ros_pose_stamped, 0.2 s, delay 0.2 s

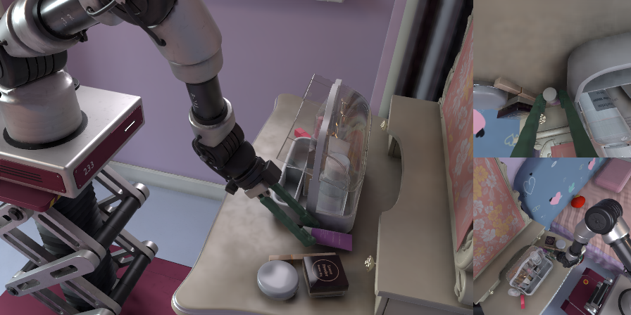R 608 10 31, 71 2 -70, -1 100 2, 27. Camera 657 -585 659, -25 75 -61, 95 32 0
pose: {position: {x: 0.6079, y: 0.0103, z: 0.0310}, orientation: {x: -0.002, y: 0.923, z: 0.011, w: 0.385}}
gripper: {position: 0.0272}

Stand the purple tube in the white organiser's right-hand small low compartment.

pose: {position: {x: 0.5646, y: 0.0030, z: 0.0675}, orientation: {x: 0.207, y: 0.909, z: 0.098, w: 0.347}}
gripper: {position: 0.0191}
